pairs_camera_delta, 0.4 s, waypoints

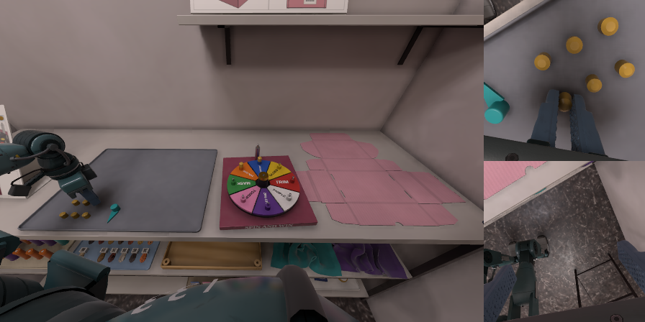R 471 113 249, 0 77 64, 96 17 -21, 110. L -466 121 508, 0 76 65, -74 -43 51, 14. Base. Head 16 40. Camera 1298, 0 -77 -64

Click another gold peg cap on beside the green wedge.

R: position x=+0 y=+0 z=+0 | L: position x=+53 y=-33 z=-21 rotation rx=+0.1 ry=-3.9 rz=-3.3 grip=-14 | base forward=+0 left=+0 turn_left=+0.0
